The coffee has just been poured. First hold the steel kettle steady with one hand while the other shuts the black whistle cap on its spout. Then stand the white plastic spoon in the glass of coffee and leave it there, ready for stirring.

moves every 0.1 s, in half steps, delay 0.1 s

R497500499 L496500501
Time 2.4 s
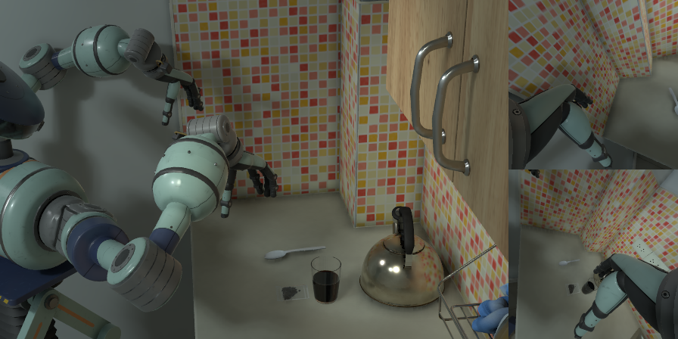C525 R486687606500600500563500577096t515488623i521606624m504606625r487607622e447669512 L449679707500600501436500423096t515512623i521394624m504394625r487393622e360651723

Lt507496501i500497499m500499500
Lt537474501i501491496m500491499r500496499
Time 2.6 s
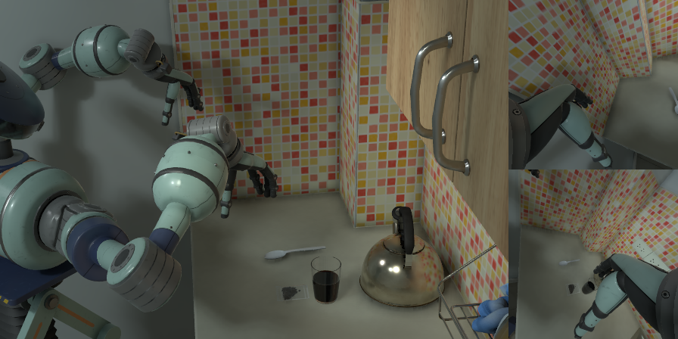C525 R486688606500600500563500577096t515488623i521606624m504606625r487607622e447669512 L449680707499600501436500423096t515512623i521394624m504394625r487393622e360651723

Lt557443487i503475486m500478495r499487495
Lt548419466i505470479m500462483r497472485
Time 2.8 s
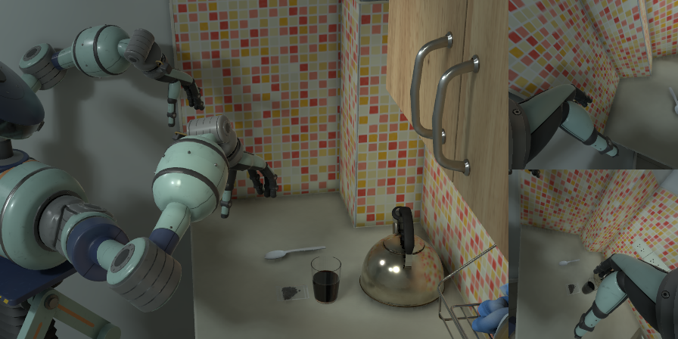C525 R486688606500600500563500577096t515488623i521606624m504606625r487607622e447669512 L449680707499600501436500423094t541497625i522389622m504387625r487390621e360651723

Lt508415454i504474478m500466480r496470480
Lt484442465i503485485m501480484
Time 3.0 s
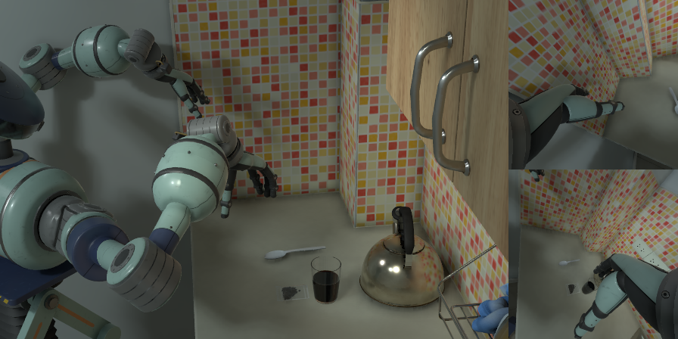C525 R486687606500600500563500577096t515488623i521606624m504606625r487607622e447669512 L449680707499600501436500423062t580441602i525368609m504360614r485371611e360651723

Li501495495m501492492r498491492
Lt488491496i499500500m500499499
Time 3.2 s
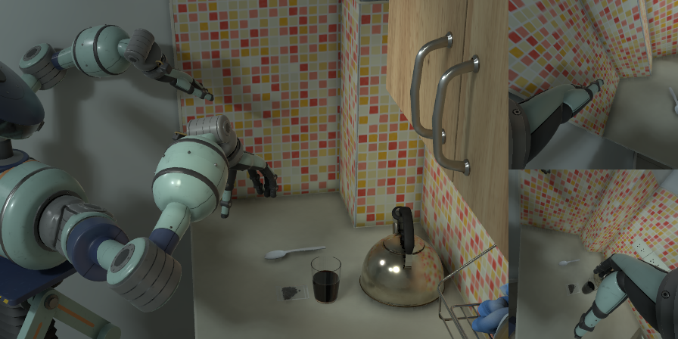C525 R486687606500600500563500577096t515488623i521606624m504606625r487607622e447669512 L449680707499600501436500423033t565403578i526361602m504349604r483358601e360651723

Lt496506506i493523517m499521515r500511509
Lt493521512i491557526m499575519r502550522
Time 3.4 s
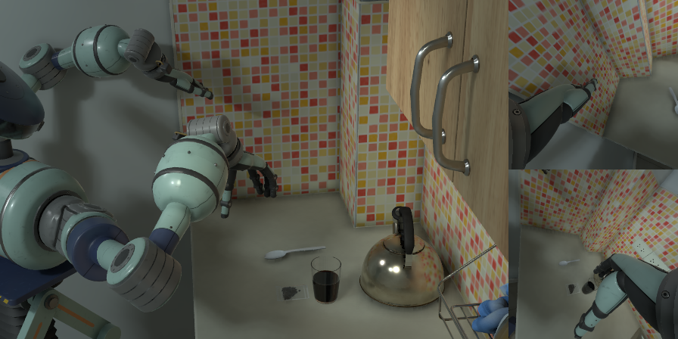C525 R486687606500600500563500577096t515488623i521606624m504606625r487607622e447669512 L449680707499600501436500423028t559399577i525363605m504349605r483357600e360651723

Lt483535510i493577517m501600483r505590500
Lt471543499i498561503m503575454r506583459
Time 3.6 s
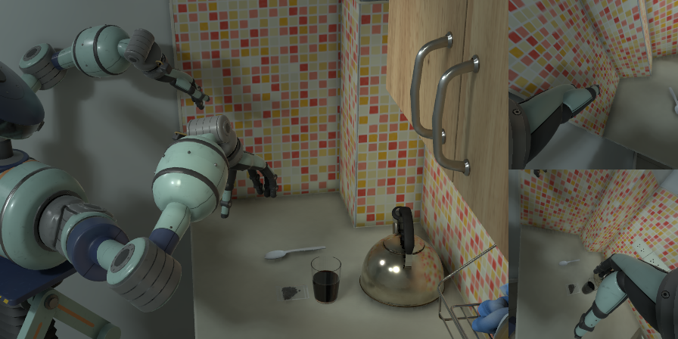C525 R486687606500600500563500577096t515488623i521606624m504606625r487607622e447669512 L449680707499600501436500423000t553413587i517404627m503404625r484393619e360651723

Lt473536493i501531496m502530456r505546447
hold
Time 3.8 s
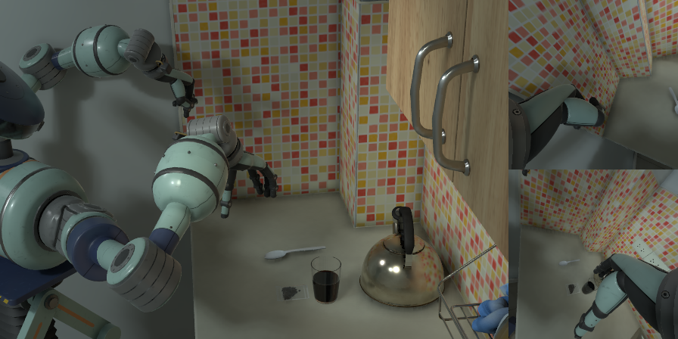C525 R486687606500600500563500577096t515488623i521606624m504606625r487607622e447669512 L449680707499600501436500423000t535440586i517446626m506454585r489457586e360651723

Lt492507496i500502499
Lt496501497i500501500r500500497
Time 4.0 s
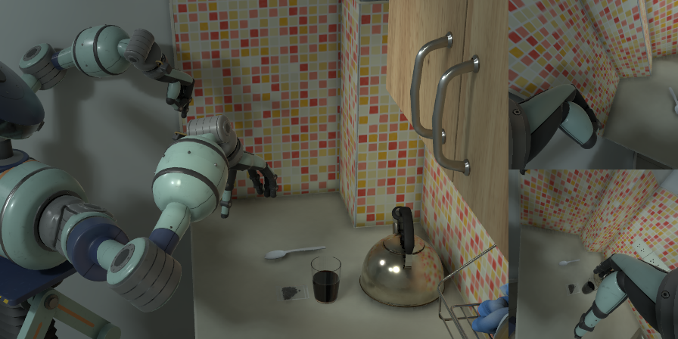C525 R486687606500600500563500577096t515488623i521606624m504606625r487607622e447669512 L449680707499600501436500423000t525455583i517451625m506456575r490460568e360651723

R510506505501504497500t500503501i500497501m500496500r500496500 L500502500501500497500t499500498
R530516512503510492500t500507501i500493501m500493500r500493500 L505506496503500497500t499500498
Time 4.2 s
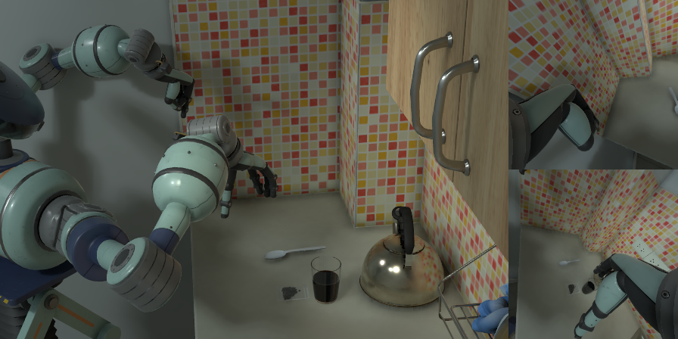C525 R486688606500600501564500577096t515488623i521606624m504606625r487606622e447669512 L449680707500600501436500423000t523456582i517452624m506457575r490460566e360651723

R552530519506516487500t500510501i500490501m500490500r500491500 L512512491504500494500
R571540524508522482500t500510500i500490500m500490500r500490500 L518516487506502493500t499500499
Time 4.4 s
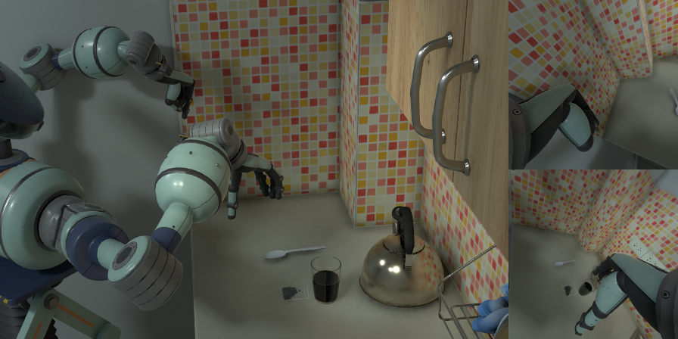C525 R489689608502600502566498575096t515491624i521602625m504602625r488602622e447669512 L450680706501600502436502423000t522456581i517452625m506457575r490460566e360651723

R581546527508526482500t500510500i500491500m500490500r500490500 L525520482510502492500
R584546528508528482500t500510500i500490500m500490500r500489500 L527524477511502489500t499500500
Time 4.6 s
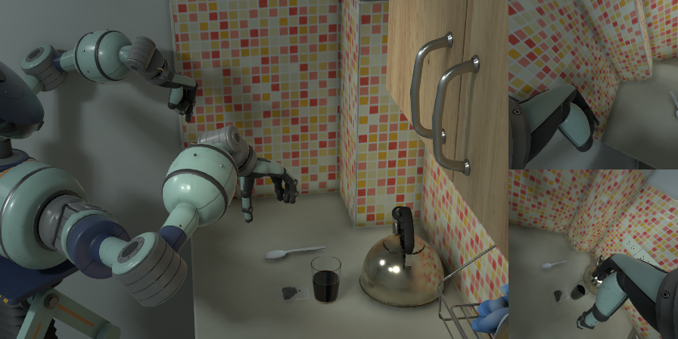C525 R499694612510599505573490568079t515500624i521593626m504594625r488594622e449669513 L452682705504600505435506424000t522456580i517452625m506457575r490460566e361652723

R584542528507528484500t500511500i500490500m500489500r500489500 L527524475511502489500
R585534527506528487500t500511500i500490500m500489500r500489500 L524522478511502489500
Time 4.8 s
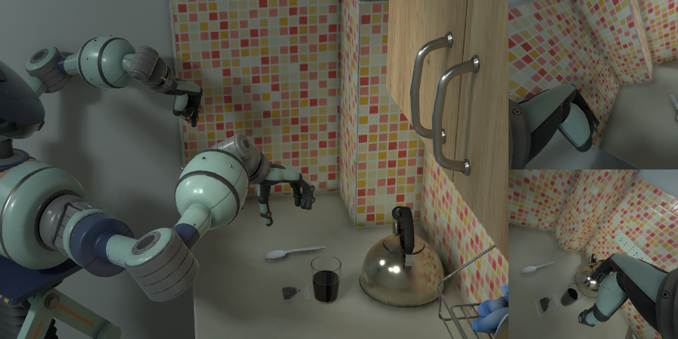C525 R509699615516599506579484559066t515506624i521586626m504587625r488587622e453668516 L456685703508599509435512425000t521456580i517452625m506457575r490460566e363653722

R589528530503528490500t500501500i500498500m500497500r500495500e610576575 L523520481509504490500
R588522528500528494500t501515498i500492499m500496499r500495500e619614592 L520516484508502493500
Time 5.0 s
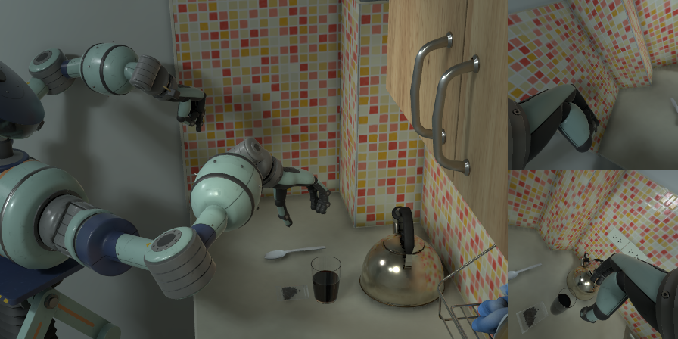C525 R516702618519598506582481553055t515512624i521581626m504582625r488582622e460670520 L458687701511599512435516426000t521456580i517452625m506457575r490460566e366654721

R585518527497528499500t500501500i500498500m500498500r500498500 L514514486507502495500
R581514527497528503500t500502500i500496500m500495500r500497500e605646629 L508508488
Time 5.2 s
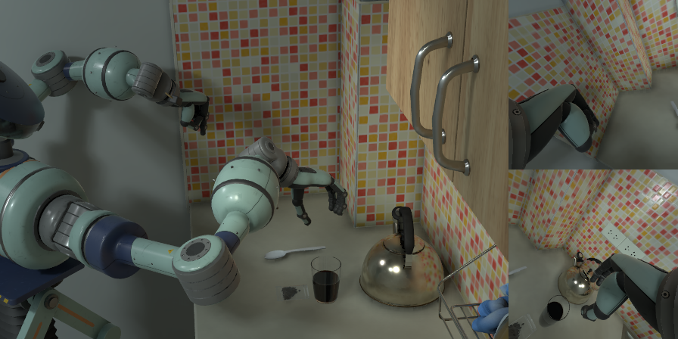C525 R528704623522598504588479542045t516519624i521577625m504579625r488578622e470678527 L461689700514598516435521427000t521456580i517452625m506457575r490460566e367655720

R579514527496526506500t500507500i500495500m500498500e585628643 L503504492503500497500
R584504534494526507500t502528493i500484497m500493498e572598661
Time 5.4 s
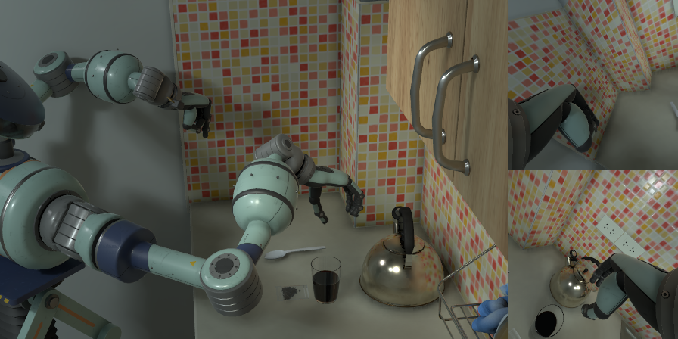C525 R537706625520598501592481533045t515517624i521576625m504577625r488577622e479691537 L462690699515597517435522428000t521456580i517452625m506457575r490460566e368655719

R589502537494530511500t499500500i500499500m500499500e559558664
R592500538492530512500t499490502i500506501e545524661 L497500499
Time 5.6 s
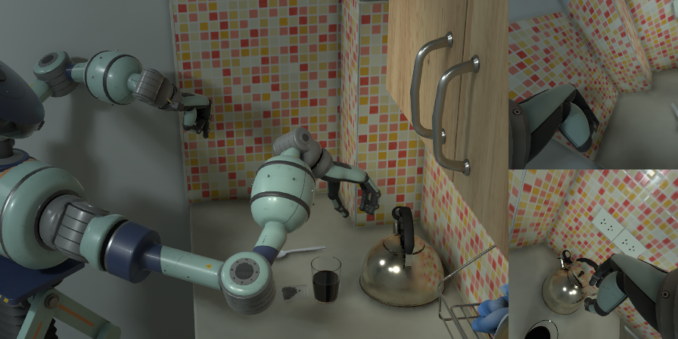C525 R546706629516599497596485524021t516534621i521566624m504573624r488576622e486701551 L462690699516597517435524428000t521456580i517452625m506457575r490460566e369655719

R588496535492528512500t499485503
R579496532493526509500
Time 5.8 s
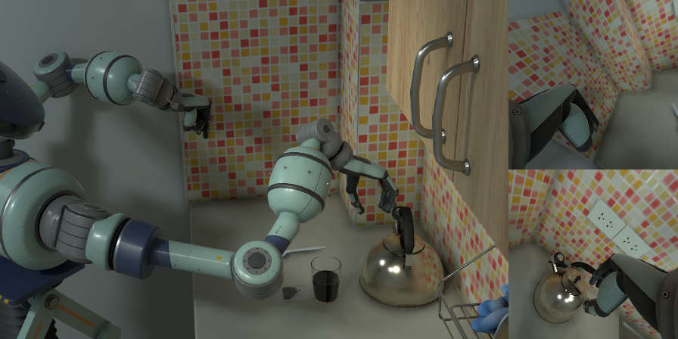C525 R557706633510599493599491514038t515522624i521574625m504575625r488576622e491704565 L462691699516597517435523428000t521456580i517452625m506457575r490460566e369655719

R568496525495522508500
R562496521495520508500
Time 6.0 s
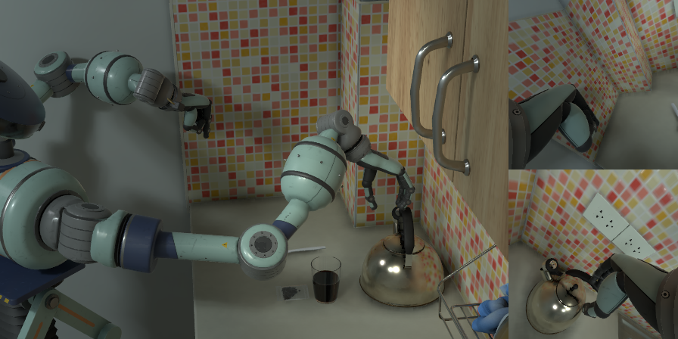C525 R565706637505599489600495505042t515519624i521575626m504575625r488576622e493702578 L462691699516597517435523428000t521456580i517452625m506457575r490460566e369655719

R551496517494516507500
R537498514495514504500
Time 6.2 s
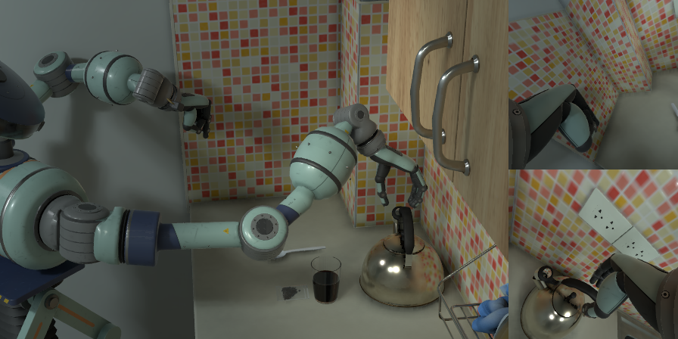C525 R572706639501599487600499498042t515519624i521575626m504575625r488576622e493697589 L462690699516597517435524428000t521456580i517452625m506457575r490460566e369655719

R517498504
hold
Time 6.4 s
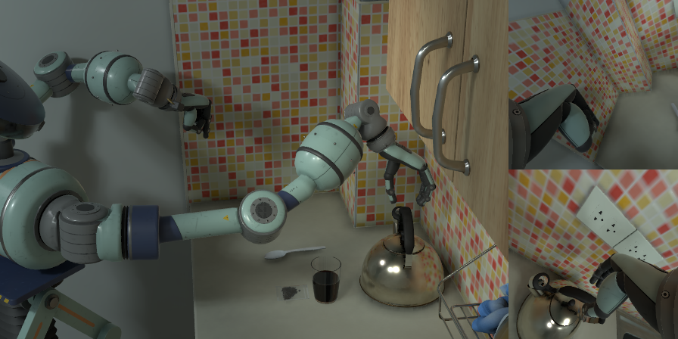C525 R575706641498599486600501493042t515519624i521575626m504575625r488576622e493693597 L462691699516597517435523428000t521456580i517452625m506457575r490460566e369655719

hold
hold
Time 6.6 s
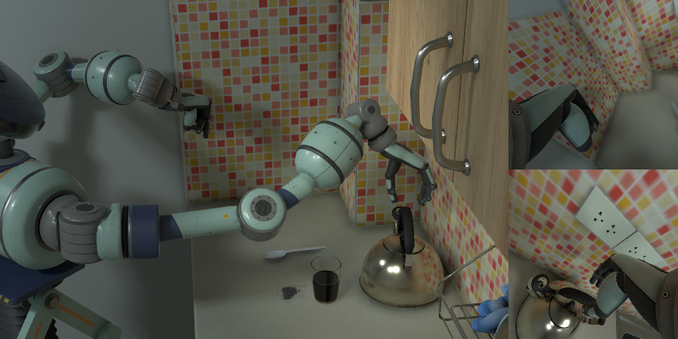C525 R576705641499599486600500493042t515519624i521575626m504575625r488576622e493692598 L462691699516597517435523428000t521456580i517452625m506457575r490460566e369655719

hold
hold
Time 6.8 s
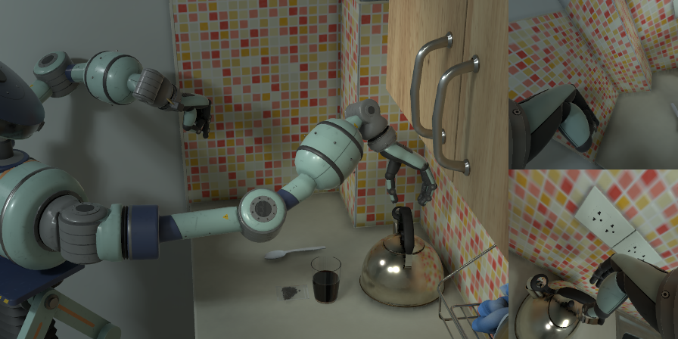C525 R576705640499599486600500493042t515519624i521575626m504575625r488576622e493692598 L462690699516597517435524428000t521456580i517452625m506457575r490460566e369655719

R493498498
L497498497
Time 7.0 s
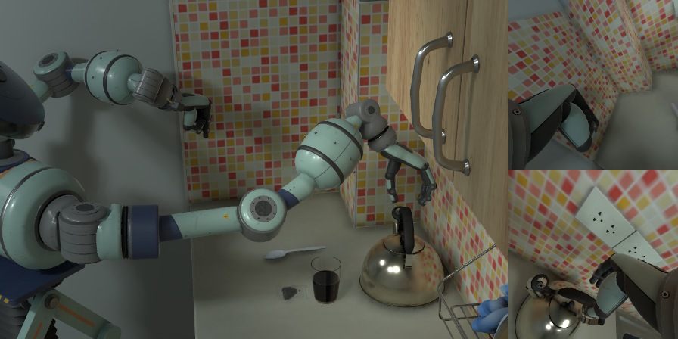C525 R576705641499599486600500493042t515519624i521575626m504575625r488576622e493692598 L462691699516597517435523428000t521456580i517452625m506457575r490460566e369655719

hold
hold
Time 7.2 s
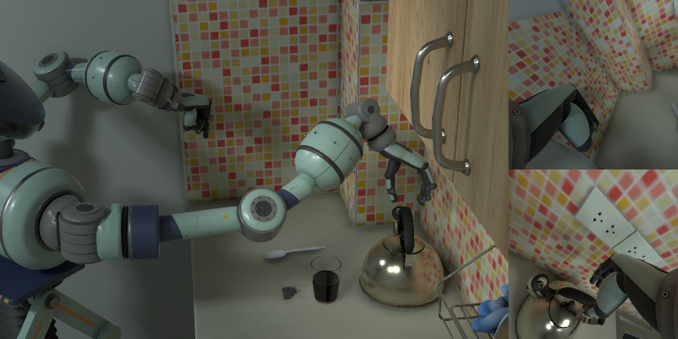C525 R576705641499599486600500493042t515519624i521575626m504575625r488576622e493692598 L462691699516597517435523428000t521456580i517452625m506457575r490460566e369655719

hold
R492518501t500503500i500497500m500498500r500498500
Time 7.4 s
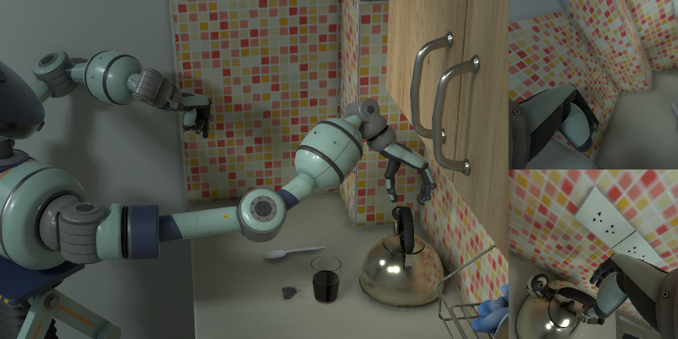C525 R575705641499599486600500493042t515519624i521575626m504575625r488576622e493692598 L462690699516597517435523428000t521456580i517452625m506457575r490460566e368655719

R489536504500502500500t500506500i500494500m500496500r500495500
R490546502m500495500r500495500
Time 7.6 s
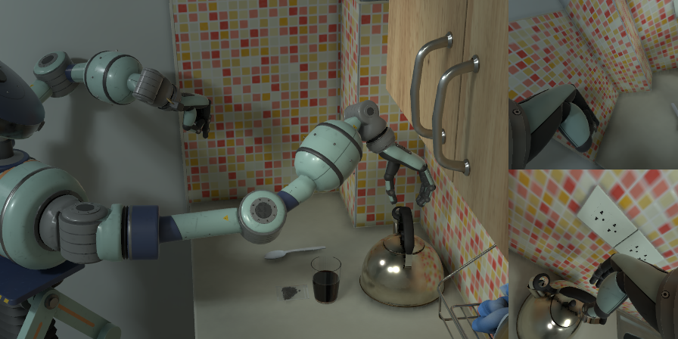C525 R575708641499599486600500493039t515520625i521574626m504574625r488575622e493693597 L462690699516597517435523428000t521456580i517452625m506457575r490460566e368655719

R493544498t500505500i500494500m500496500r500495500
R495540498t500504500i500494500m500496500r500495500
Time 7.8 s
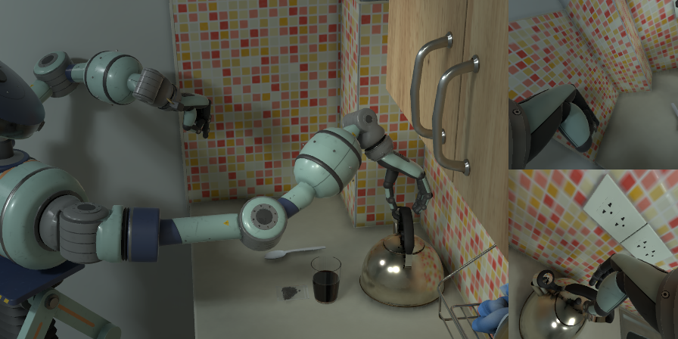C525 R575713642499599485600500493031t515524624i521570626m504571625r488571622e493696597 L462690699516597517435523428000t521456580i517452625m506457575r490460566e368655719

R497532497t500504500i500494500m500496500r500495500
R496520495t500504500i500494500m500496500r500495500
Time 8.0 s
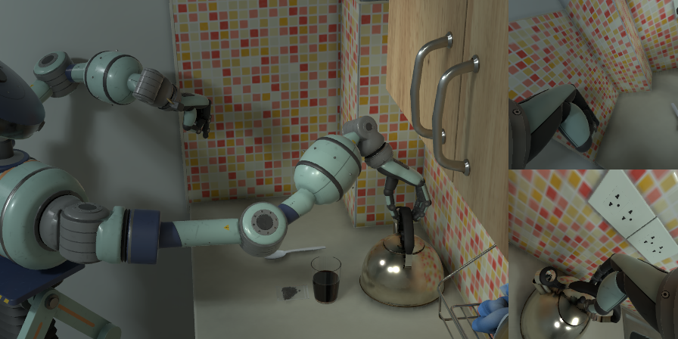C525 R575717642499599485600500493026t515527625i521566626m504569625r488568622e493699596 L462690699516597517435523428000t521456580i517452625m506457575r490460566e368655719

R494506496t500505500i500494500m500496500r500495500
Rt500505500i500494500m500496500r500495500
